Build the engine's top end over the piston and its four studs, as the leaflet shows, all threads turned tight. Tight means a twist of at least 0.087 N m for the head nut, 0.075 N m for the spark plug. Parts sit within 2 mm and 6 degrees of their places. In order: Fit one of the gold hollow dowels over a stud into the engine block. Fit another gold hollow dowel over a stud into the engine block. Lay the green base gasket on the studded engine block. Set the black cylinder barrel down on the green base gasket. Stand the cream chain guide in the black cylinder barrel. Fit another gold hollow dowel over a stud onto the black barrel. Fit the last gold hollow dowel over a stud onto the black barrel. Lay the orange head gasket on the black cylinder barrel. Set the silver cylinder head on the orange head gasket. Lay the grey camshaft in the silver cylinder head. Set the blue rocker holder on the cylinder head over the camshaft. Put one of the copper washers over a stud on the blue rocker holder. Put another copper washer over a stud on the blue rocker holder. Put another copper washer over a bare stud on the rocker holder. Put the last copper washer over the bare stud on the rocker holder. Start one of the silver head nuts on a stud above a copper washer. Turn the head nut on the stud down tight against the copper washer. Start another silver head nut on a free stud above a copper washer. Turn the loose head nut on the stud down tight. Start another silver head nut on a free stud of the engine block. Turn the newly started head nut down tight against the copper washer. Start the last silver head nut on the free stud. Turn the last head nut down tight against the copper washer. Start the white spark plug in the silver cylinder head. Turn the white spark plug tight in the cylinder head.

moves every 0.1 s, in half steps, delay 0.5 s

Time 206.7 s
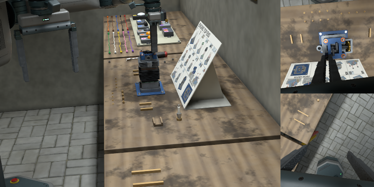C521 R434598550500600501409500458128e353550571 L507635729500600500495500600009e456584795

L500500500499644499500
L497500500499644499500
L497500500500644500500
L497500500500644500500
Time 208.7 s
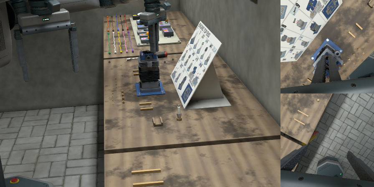C521 R434598550500600501409500458128e354550572 L508635729500600500438500421009e455583795

hold
hold
L496494502500476500500
L496492502500434500500
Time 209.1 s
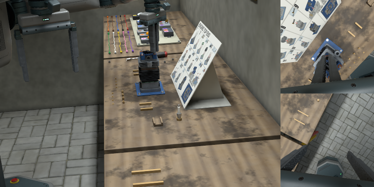C521 R434598550500600501409500458128e354550572 L508635729500600500437500422010e455583795

L496492502500396500500
L497494500500374500500
L497496500500366500500
L496498499500364500500
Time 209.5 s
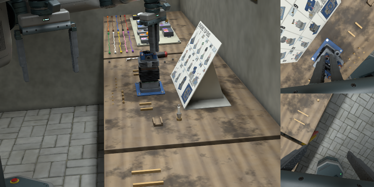C521 R434598550500600501409500458128e354550572 L508636729500600500438500422014e455583795

L496498499500364500500
L497498497500364500500
L498498496499364499500
L500498497499364499500e504496490
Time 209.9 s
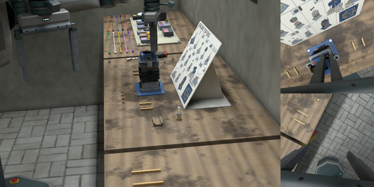C521 R434598550500600501409500458128e354550572 L507635729500600500490500401014e455583795

L500498497500364500500
L501498499500364500500
L501498499500364500500
L503498500500364500500
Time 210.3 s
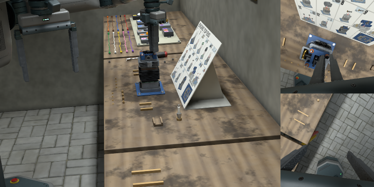C521 R434598550500600501409500458128e354550572 L507635729500600500563500422014e456583795

L503498500500364500500
L504498501500364500500
L503498503500388500500
L500498503500428500500
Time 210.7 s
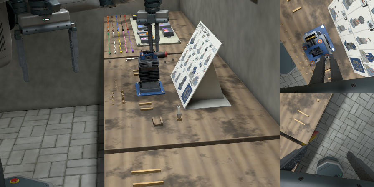C521 R434598550500600501409500458128e354550572 L508635728500600500599500490014e456583794

L499502501
L499508501
L499510501
hold
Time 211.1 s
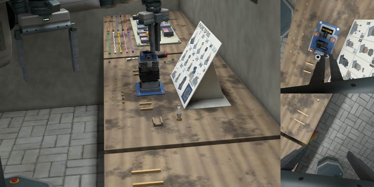C521 R434598550500600501409500458128e354550572 L508635728500600500583500555014e456583793

L497502500501500499486
hold
hold
hold
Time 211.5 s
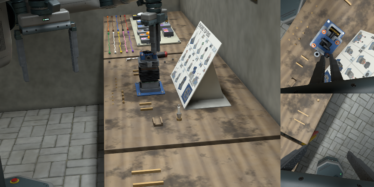C521 R434598550500600501409500458128e354550572 L509636728499600500562500578014e456583793

L497498500499522499500
L496498499499562499500
L493498499500598500500
L493498499500616500500
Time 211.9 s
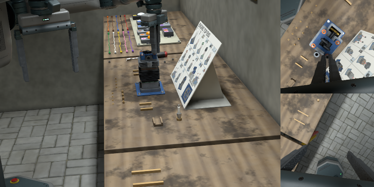C521 R434598550500600501409500458128e354550572 L509636728500600501562500578009e456584793

L493498499500622500500e501498496
L492498500500624500500
L492498500500626500500
L492498503500626500500
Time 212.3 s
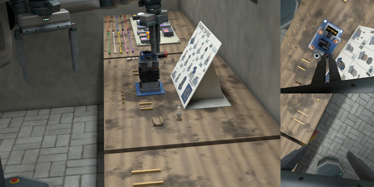C521 R434598550500600501409500458128e354550572 L509636728500600500576500565009e456584794

L493498502500606500500
L494498503500566500500
hold
hold
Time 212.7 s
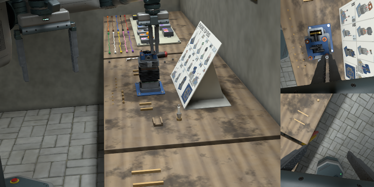C521 R434598550500600501409501458128e354550572 L508636727500600500600500501009e456584794

hold
hold
L499498501500500500510
L499498501500500500505
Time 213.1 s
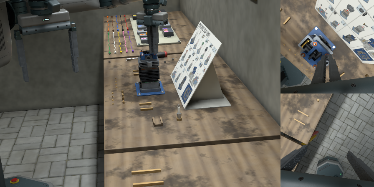C521 R434598550500600501409500458128e354550572 L507636728500600500586500448009e456584795

hold
hold
L497498500500492500500
L500498500500454500500
L501498499500410500500
